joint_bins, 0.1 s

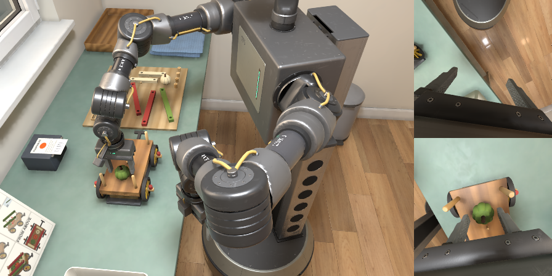R joints 95 -10 -115 66 -68 15 -84, 557 25 888, 0 -1 -100, 95 -32 0, 62. L joints 114 45 -126 140 -65 -3 -157, 365 298 940, 0 0 -100, -41 91 0, 110. Torso joints 741. Base. Camera 451 776 1761, -17 -67 -72, -97 24 0

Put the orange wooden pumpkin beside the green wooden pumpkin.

134 132 131 133 124 130 129 144 128 128 128 128 128 128 128 255 128 128 128 128
